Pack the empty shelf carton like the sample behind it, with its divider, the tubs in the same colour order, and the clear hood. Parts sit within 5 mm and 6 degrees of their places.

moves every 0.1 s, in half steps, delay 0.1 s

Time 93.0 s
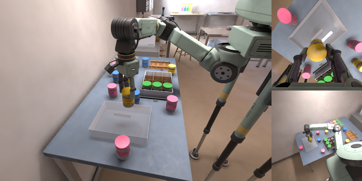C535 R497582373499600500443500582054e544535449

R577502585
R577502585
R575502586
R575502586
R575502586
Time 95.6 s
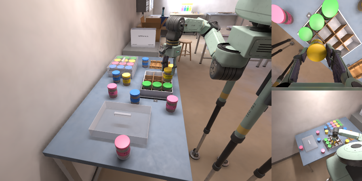C535 R549591429500600500443500582054e619546483

R500550500
R500554500
R500556500
R500546500
R500532500
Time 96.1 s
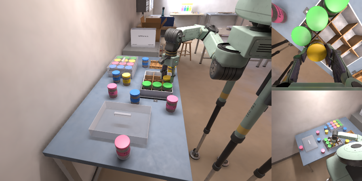C535 R549605429500600500443500582054e619552485

R500516500
R500506500
R500502500
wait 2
R500502500500500500512
hold
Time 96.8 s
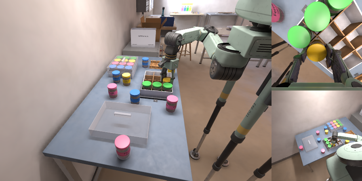C535 R549607429500600500443500582054e619553485

hold
hold
R500500500
hold
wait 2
R500484500
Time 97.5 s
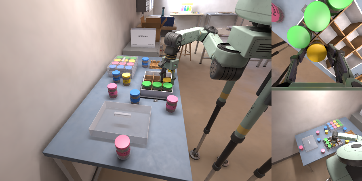C535 R549607429500600500443500582066e619553485

R501466502
R502448508
R507442519
R516458545
R526482574e579502485
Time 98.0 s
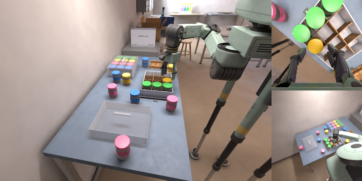C535 R550596434500600500443500582066e624550484

R534498595e597502476
R538500602e596490466
R538502604e588492464
R539502606e573506470
R539504608e562500469
